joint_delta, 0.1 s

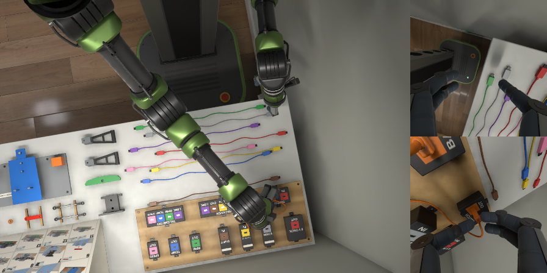R joints -31 32 66 -1 -68 -119, 592 177 53, -20 53 -83, -90 24 37, 12, tips 0 -15 129, 12 11 129, -12 16 132. L joints -7 -38 143 -10 -72 -163, 265 212 57, -11 -2 -99, 98 17 -11, 70, tips 0 44 144, 12 -43 145, -12 -43 145. Torso joints 633. Base. Camera 461 -22 1401, -7 2 -100, 18 98 0

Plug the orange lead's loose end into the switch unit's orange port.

R513478604514413494501t500499500i500503501m500499499 L499500500499500501500t500500500i500500500m500500500 B500500500
